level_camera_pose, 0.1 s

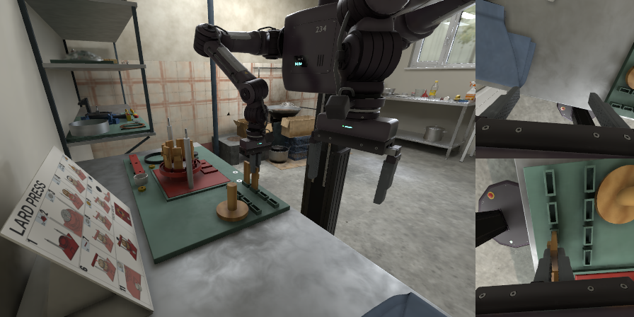R 64 337 756, 0 100 0, -86 0 -52, 9. L 190 186 355, 0 100 0, -66 0 76, 110. Base. Camera 451, 0 36 93, 100 0 0
R516584439500600500414500448009 L548546339500600500434500576110 B500500500

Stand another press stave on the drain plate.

R516578439500600500414500449000
